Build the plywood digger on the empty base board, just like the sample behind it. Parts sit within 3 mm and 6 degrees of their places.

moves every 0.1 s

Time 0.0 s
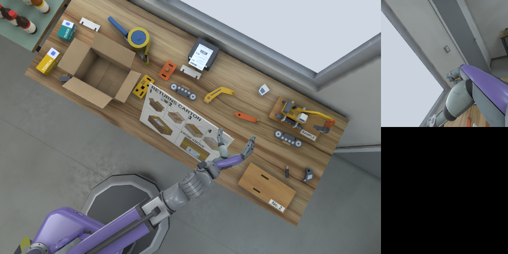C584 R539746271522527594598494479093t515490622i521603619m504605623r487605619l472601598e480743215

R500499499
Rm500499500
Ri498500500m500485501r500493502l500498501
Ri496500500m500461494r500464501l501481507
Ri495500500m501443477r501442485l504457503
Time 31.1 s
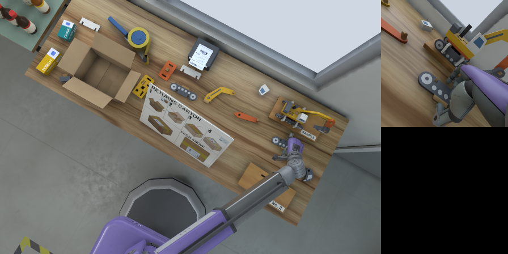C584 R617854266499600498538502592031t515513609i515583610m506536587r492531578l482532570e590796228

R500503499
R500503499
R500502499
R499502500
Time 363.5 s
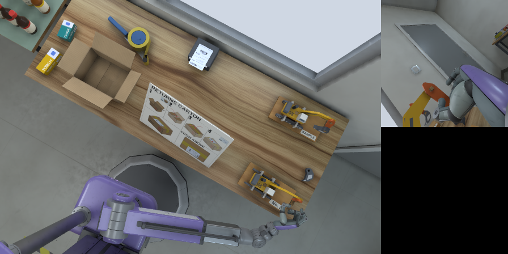C584 R613815200530491595591473468019t517521605i517574607m507536586r492532578l482533570e550825166

Rt502485514i498519514
Rt499476515i499523511
Rt496475510i500518504
Rt499484504
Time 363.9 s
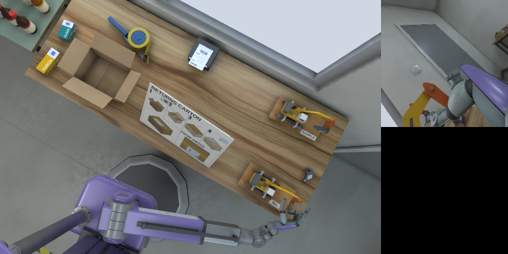C584 R613815200530491595591473468058t516495622i515599620m507536586r492532578l482533570e550825166

Rt501492501i501506499
Rt501497500i500504499
Rt498498499
R499497499498499500500t498503500i500497501
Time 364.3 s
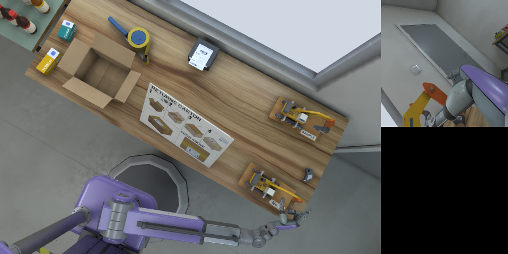C584 R613815200530491595591473468065t516491622i515604618m507536586r492532578l482533570e550825166

R498492496494498501500t499507500i500494502
R497483493489497501500t500510500i500491503
R496473491483497501500t500511500i500490503
R496465494479496501500t500511500i500490502
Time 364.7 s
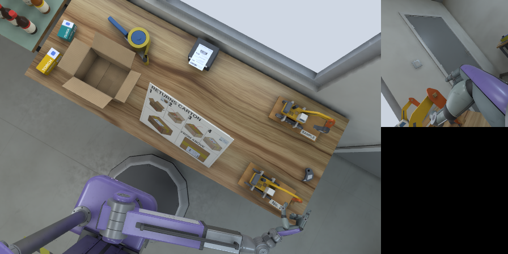C584 R612808197526510596592469478047t516502622i516593622m507536586r492532578l482533570e550815162

R498462499476495502500t499511500i499490502
R500464507474495503500t499509500i499489501
R503468514474496503500t500507500i500490501
R505473521474497504500t500505500i500494500
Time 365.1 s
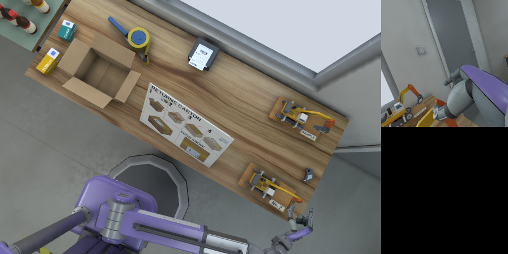C584 R613795200519544588595468496030t515513622i515580623m507536586r492532578l482533570e553789161

R508479526473498504500t500505500i500497500
R511486529473499504500t500505500
R513494530473499505500t500496500
R515502531473500505500t501504499i501490500m500499499r500499498l501500499
